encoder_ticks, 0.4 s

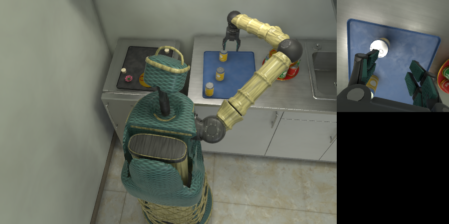R joints 126 40 47 95 -63 -72 40, 790 -256 149, -1 -1 -100, 2 -100 1, 72. Torso joints 653. Base. Camera -691 -262 1602, 52 18 -83, 21 -98 -8
3483,2498,2584,3134,1326,1229,2506,72,653,0,0,2048

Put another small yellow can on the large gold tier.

3455,2453,2598,3116,1332,1252,2532,72,653,0,0,2048
